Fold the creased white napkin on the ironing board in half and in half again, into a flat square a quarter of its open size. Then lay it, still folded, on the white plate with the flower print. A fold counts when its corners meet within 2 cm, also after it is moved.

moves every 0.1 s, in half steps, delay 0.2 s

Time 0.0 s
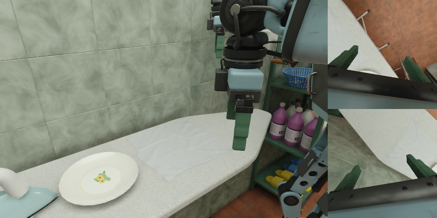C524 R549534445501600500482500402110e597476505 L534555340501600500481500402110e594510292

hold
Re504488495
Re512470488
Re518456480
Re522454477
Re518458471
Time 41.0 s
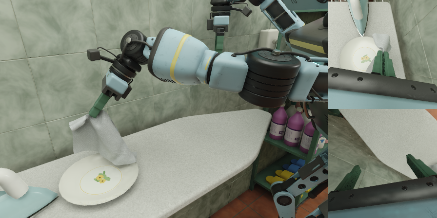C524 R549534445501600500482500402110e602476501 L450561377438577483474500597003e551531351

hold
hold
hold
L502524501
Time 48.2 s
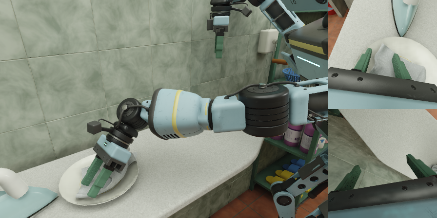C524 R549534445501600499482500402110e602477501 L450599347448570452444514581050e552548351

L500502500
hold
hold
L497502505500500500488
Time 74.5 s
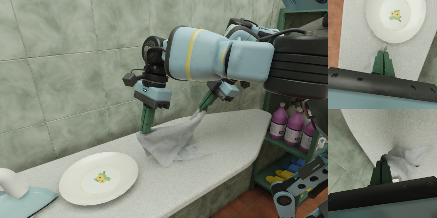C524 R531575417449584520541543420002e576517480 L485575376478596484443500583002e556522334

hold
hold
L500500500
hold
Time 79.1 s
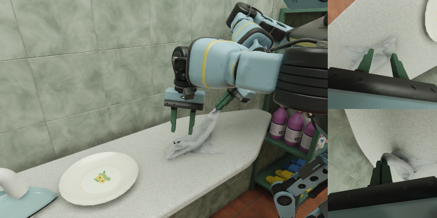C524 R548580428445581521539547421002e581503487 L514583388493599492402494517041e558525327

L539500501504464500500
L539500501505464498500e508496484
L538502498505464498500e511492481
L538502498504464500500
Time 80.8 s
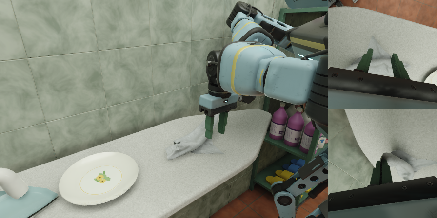C524 R548580428445581521539547421002e581503486 L538586388497600498418496443044e564527315

L516550532514514509500
L513554524514514509500
L508554517512514508500
L503546508
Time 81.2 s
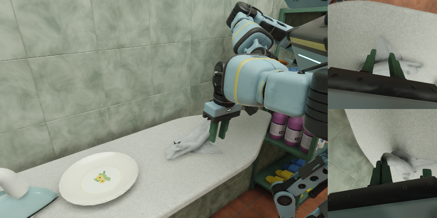C524 R548580428445581521539546421002e581503486 L542596395491599509412497452030e564534315

L501534503504502502500
L501518503e500502500
L500510500
hold
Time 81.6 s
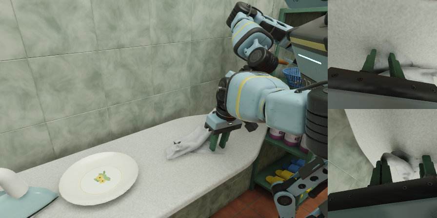C524 R548579428445581521539547421002e581502486 L543604397489598514410496456030e565537314

hold
L496510498498500499492
L493510497498500499485
L485508493
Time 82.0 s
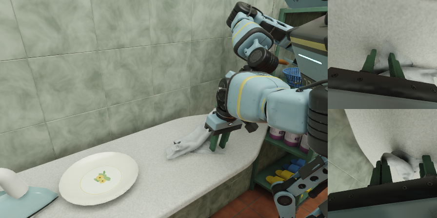C524 R548580428445581521539547421002e581503486 L543604397490598515410497456029e564537314

L489508495499500502492
L487508494499500502493
R500500500 L493508497500500500495
L491508496
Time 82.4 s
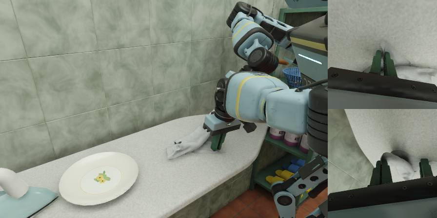C524 R548580428445581521539547421002e581503486 L541604396489598514410496457004e565537314

L491510496
hold
L494502495
L488472488
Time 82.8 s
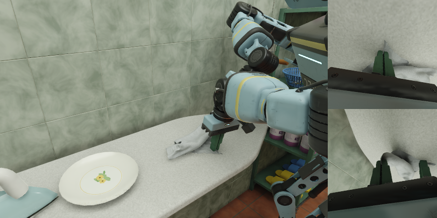C524 R548579428445581521539547421002e581503486 L540604396489598514410496457002e565537314

L485440484
L492448490
L500478496
hold
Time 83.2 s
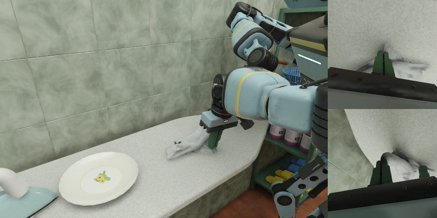C524 R548580428445581521539547421002e581502486 L538596393489598514410496456002e566533312

hold
R503478493499498497500 L497478492499512497500
R508456488496498494500 L496454485497524497500
R508446484494498493500 L494444480495530496500
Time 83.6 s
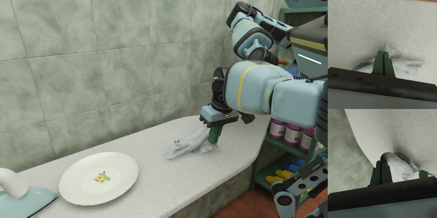C524 R548579428446581520540546421002e581502487 L538595393490599514410497457002e567533311

R508448484493498492500 L496446480495532497500e508470493
R507448485493500492500 L496446480495532496500
R507448485494500493500 L496446480495530496500
R508450484494498493500 L494448480495530496500
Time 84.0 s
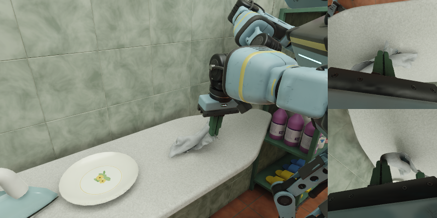C524 R550568425450585516543540419002e583497489 L537583389495599513402498479002e568527310

R508450484494498493500 L494446480495530497500
R504456482494498493500 L487448481494532499500
R500460480494498495500 L481450480493532501500
R501464478495498496500 L474450479493532501500
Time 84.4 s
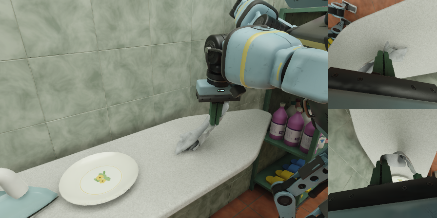C524 R551557421455588511546534418002e585494490 L535571384500600510400500501002e569523310

R501464478495498496500 L474448479492532503500
R499464478494498495500e503496495 L474450479492532503500e497474512
R499464478494498495500e507490490 L476450480492532503500e497474512
R501464478494498495500 L475450482492534503500e496480514
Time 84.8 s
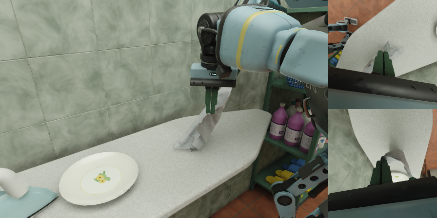C524 R551549416458590507548529417002e586493488 L530560380500600505403499525002e568519312

R501462478495498497500 L474450479492532503500e495480515
R499462478493498497500 L474448479492532503500e498476514
R500466476494498495500 L474452479492532503500e502466514
R502468468494498495500 L467450476493532506500e504460515
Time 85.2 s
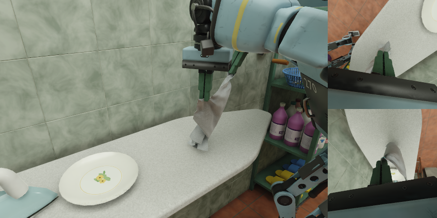C524 R552541412461592502550524417002e587490486 L524549376499600499412500548002e567514315

R503472460491496496500 L460450473492532507500e507460514
R503472455488494497500 L457450469491532509500e509458513
R500474456488494497500 L456450471491532509500
R503474455491494496500 L456450471491532509500
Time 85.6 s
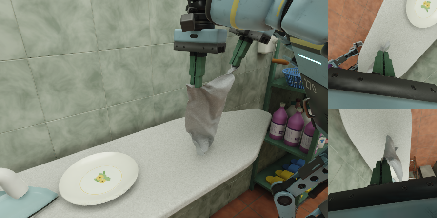C524 R552534404464593496553517417002e587490481 L517539370495600494426500567002e569505318

R501476459491496496500 L460454473491528509500
R502484472 L475470482492518507500
L490490493
hold
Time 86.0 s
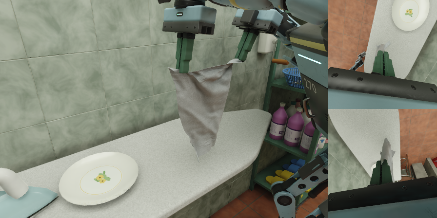C524 R552529395467594488556509418002e588490475 L508528364487599491442500581002e569502321

hold
hold
hold
hold
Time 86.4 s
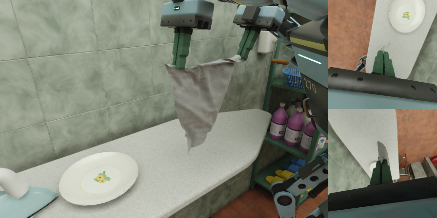C524 R553528395467594488556509418002e588490475 L508528364486598489443501582002e569502321

hold
hold
hold
hold
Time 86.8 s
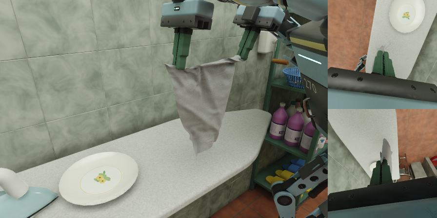C524 R553528395467594488556509418002e588490475 L508528364486598489443501582002e569502321

L500500500
hold
hold
hold
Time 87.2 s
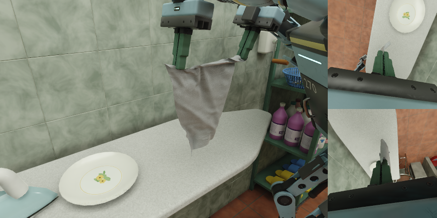C524 R553528395467594488556509418002e588490475 L508528364486598489443501582002e569502321

hold
hold
hold
hold
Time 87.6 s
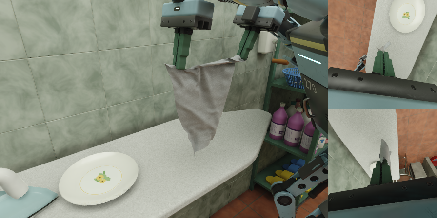C524 R553528395467594488556509418002e588490475 L508528364486598489443501582002e569502321

hold
hold
hold
hold
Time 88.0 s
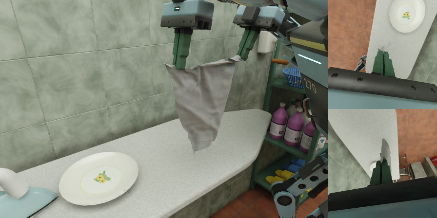C524 R553528395467594488556509418002e588490475 L508528364486598489443501582002e569502321

hold
hold
hold
hold
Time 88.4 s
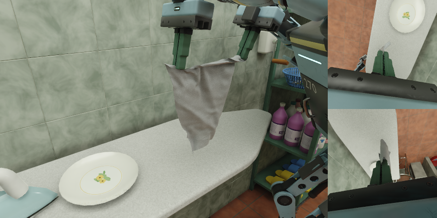C524 R553528395467594488556509418002e588490475 L508528364486598489443501582002e569502321

hold
hold
hold
hold
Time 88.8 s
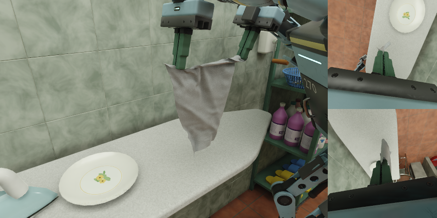C524 R553528395467594488556509418002e588490475 L508528364486598489443501582002e569502321

hold
hold
hold
R499500502 L501500498500502500500
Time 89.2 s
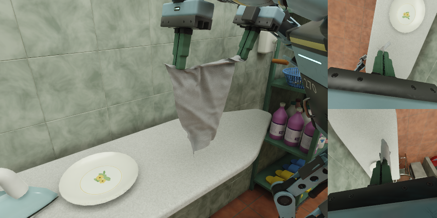C524 R553528395467594488556509418002e588490475 L508528364486598489443501582002e569502321

R491500511498512499500 L512500492501512498500
R483500523498526499500 L526500488501524498500
R478498528500530500500 L532500484501530498500
R478498528500530500500 L532500484501530498500
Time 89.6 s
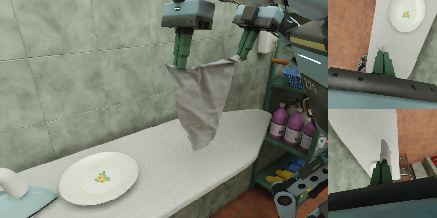C524 R551529397467594489551509414002e588490476 L510528363486599491448501585002e570503318

R477500527500532500500 L531500486501528498500
R477500527498532499500 L533500486502528496500e521504470
R478500528497532501500 L534498485502530496500
R480500528499530502500 L529498485501528498500
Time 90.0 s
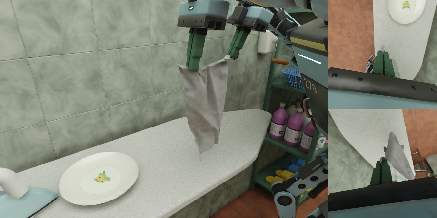C524 R546528402465594497530508405002e588489476 L517528360485599495468500595002e574505311

R487500518502520501500 L518500490501516498500
L505502494498506499500
hold
hold
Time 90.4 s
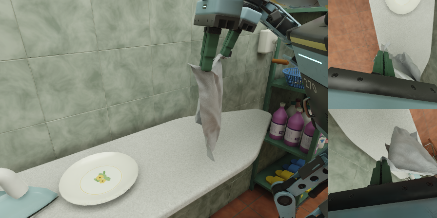C524 R543528406464593503513508401002e589488476 L522528358486599498483499599002e577506307

R503500503
hold
hold
hold
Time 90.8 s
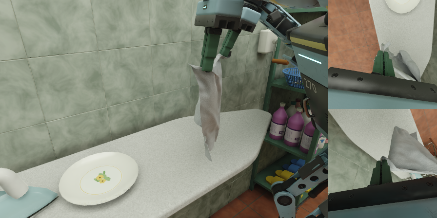C524 R543528406464593503513508401002e589488476 L522528358486599498484500599002e577506307

hold
hold
hold
hold
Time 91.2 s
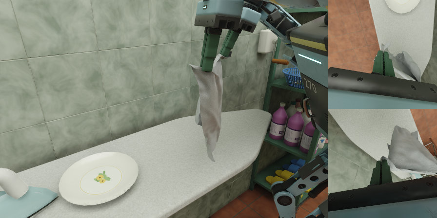C524 R543528406464593503513508401002e589488476 L522528358486599498484500599002e577506307

hold
hold
hold
hold
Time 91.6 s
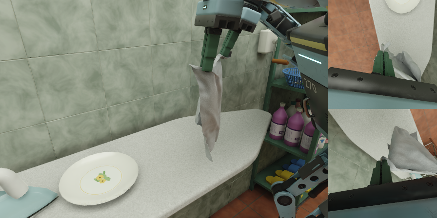C524 R543528406464593503513508401002e589488476 L522528358486599498484500599002e577506307

hold
hold
hold
hold
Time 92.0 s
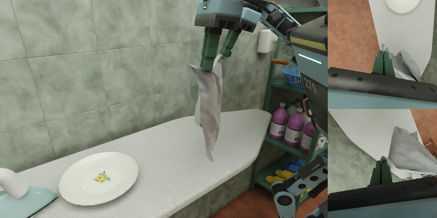C524 R543528406464593503513508401002e589488476 L522528358486599498484500599002e577506307

R500500504487538500500
R500500504473574501500
R500500504466590502500
R501500503466592502500e512484497 L498500495
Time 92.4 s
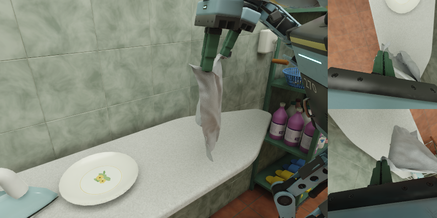C524 R543529406465593502495501400002e589488476 L522528358486599498484500599002e577506307

R500498504466594502500 L498500495
R502498505466594502500
R502500505468592503500
R501502507468592503500
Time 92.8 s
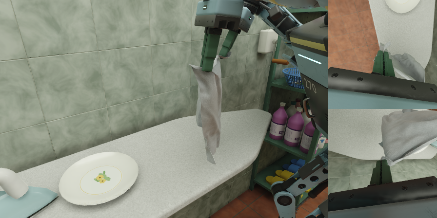C524 R543528406465594502435477428002e591485476 L522528358487599498484499599002e577506307

R501500507466594502500e499500502
R500500504466592502500
R500500504467592500500
R502500505466592502500e501498498
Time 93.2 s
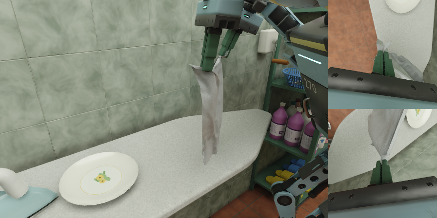C524 R543528406465593502407465491002e592485476 L522528358486599498484500599002e577506307

R503500503468592503500e497504501
R501502503468592503500
R500500504466592502500
R503500503469586501500e497506503
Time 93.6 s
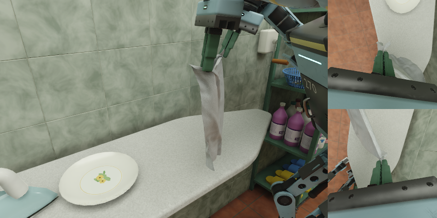C524 R543528406465593502425470559002e592484475 L522528358486599498484500599002e577506307

R503500503480554500500
hold
R500498504500504500500
hold
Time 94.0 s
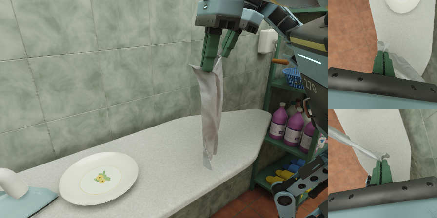C524 R543528406465594502463484591002e591485476 L522528358487599498484500599002e577506307

hold
hold
hold
hold
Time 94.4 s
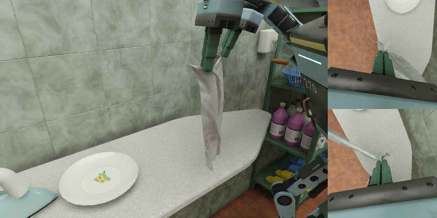C524 R543528406465594502463484592002e591485476 L522528358486599498484500599002e577506307

hold
hold
hold
hold
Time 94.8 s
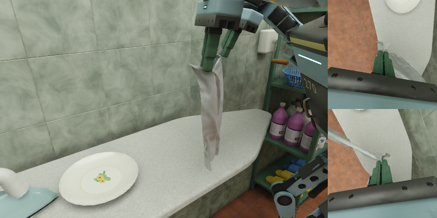C524 R543528406465594502463484592002e591485476 L522528358486599498484500599002e577506307

hold
hold
hold
hold
hold
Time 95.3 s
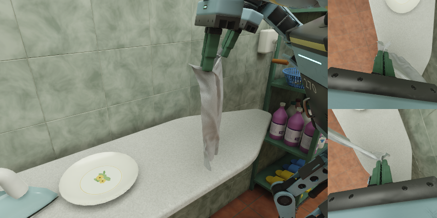C524 R543528406465594502463484592002e591485476 L522528358486599498484500599002e577506307

hold
R490500517508494502500 L472500522505492504500
R479500532513488501500 L447500548510484511500
R471502539514486502500 L434502562514480513500e475488539
R471500539514486504500 L436502563516480514500e475492539
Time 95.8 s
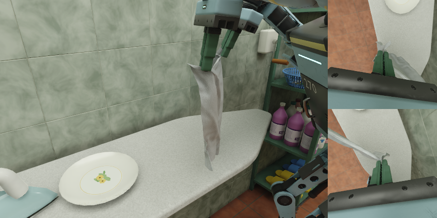C524 R542528408464593504461481590002e591485477 L519528361485599500480496598002e574506311

R472500536514486504500 L438500562515480516500e474494541
R473500534514486502500 L438500564515482516500
R473498534514486504500 L437498566517482515500
R472502536514486504500 L437502566517482515500
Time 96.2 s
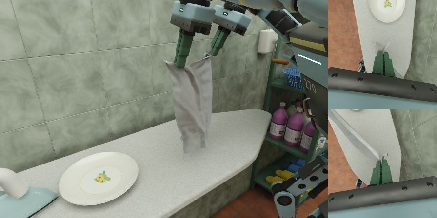C524 R535528416461592509452472583002e590486480 L506528374474596508468484593002e568504320

R468504540516488503500 L442504564516484514500
R466506546518490504500 L446506565516486512500
R465508548518490504500 L447508566518486513500
R464508549518490504500 L447510568518486513500e482506544
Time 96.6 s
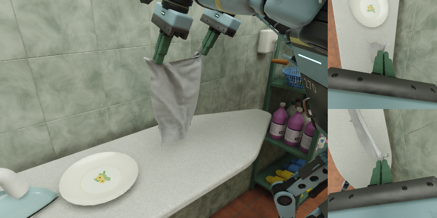C524 R529529424458590515446462575002e589487483 L493529388464592515459470586002e563505330

R462508549520490505500 L447510566517488510500e485502548
R464508549520492505500 L447508566516488512500e483506552
R465508548519492502500 L448508564516486512500
R466508544519492502500 L452508561516488512500
